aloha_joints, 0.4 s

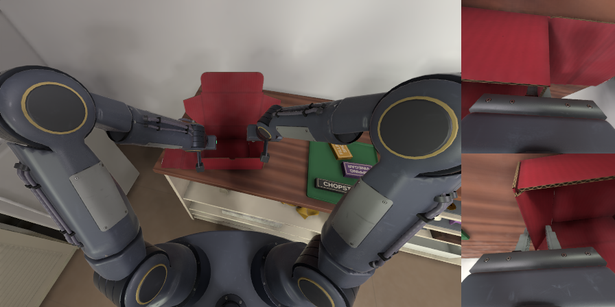R joints -40 26 -25 115 -38 24 49, 490 -107 865, 47 2 -88, 1 100 3, 30. L joints -22 31 -3 119 -82 26 89, 491 107 821, 53 0 -85, -1 100 0, 2. Torso joints 403. Base. Head 0 55. Camera 44 0 1406, 57 0 -82, 0 -100 0
[-0.376, 0.538, -0.049, 2.074, -1.428, 0.451, 1.551, 0.02, -0.706, 0.462, -0.428, 1.999, -0.671, 0.419, 0.862, 0.27, 0.403, 0.000, 0.000, 0.000, 0.001, 0.960]

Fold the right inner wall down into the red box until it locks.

[-0.377, 0.541, -0.054, 2.075, -1.454, 0.437, 1.571, 0.00, -0.718, 0.547, -0.494, 2.025, -0.733, 0.325, 0.920, 0.17, 0.402, 0.000, 0.000, 0.000, 0.002, 0.959]
